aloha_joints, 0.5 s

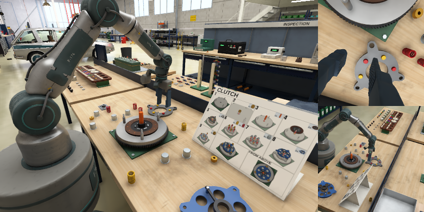R joints -25 37 93 6 51 -9, 552 270 100, -5 6 -100, -52 85 8, 52. Torso joints 130. Base. Camera 273 -587 494, 28 86 -42, 95 -31 -1
[-0.445, 0.641, 1.620, 0.099, 0.897, -0.164, 0.58, 0.130, 0.000, 0.000, 0.000]

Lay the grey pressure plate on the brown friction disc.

[-0.470, 0.819, 1.403, 0.103, 0.921, -0.104, 0.58, 0.130, 0.000, 0.000, 0.000]
